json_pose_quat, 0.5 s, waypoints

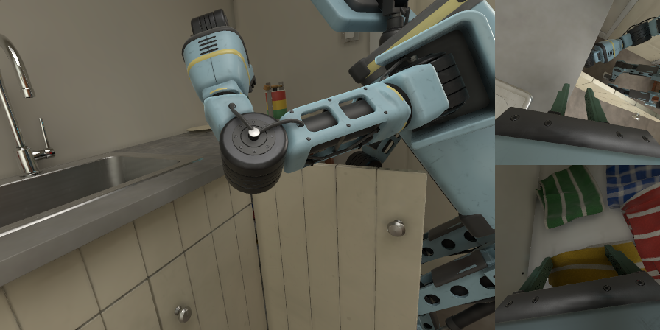R 592 64 543, 68 2 -73, 4 -100 1, 98. L 473 253 1011, 8 -46 -88, -98 -17 0, 30. Base. Camera 99 819 1064, 53 -80 -26, -85 -52 -12
{"right": {"position": [0.592, 0.064, 0.543], "rotation": [0.005, -0.931, -0.021, -0.365], "gripper": 0.098}, "left": {"position": [0.473, 0.253, 1.011], "rotation": [0.156, 0.743, -0.624, 0.185], "gripper": 0.030}, "base": [0.000, 0.000, 0.000]}

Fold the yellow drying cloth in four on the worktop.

{"right": {"position": [0.615, 0.060, 0.538], "rotation": [0.009, -0.931, -0.033, -0.363]}, "left": {"position": [0.474, 0.253, 1.011], "rotation": [0.154, 0.745, -0.622, 0.187]}}
